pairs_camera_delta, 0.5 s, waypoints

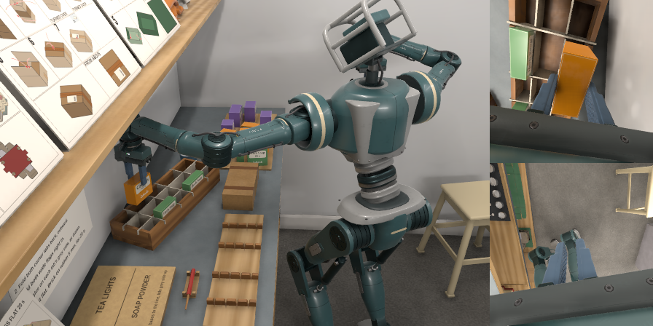R 510 -312 1921, 3 86 50, 99 -11 12, 15. L -347 53 1507, 2 87 50, -91 -19 38, 39. Base. Camera 943, -3 -87 -49

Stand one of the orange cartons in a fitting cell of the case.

R: position x=+1 y=+0 z=+0 | L: position x=+0 y=+12 z=+6 rotation rx=+0.3 ry=-0.5 rz=-0.3 grip=-9 | base forward=+0 left=+0 turn_left=+0.0
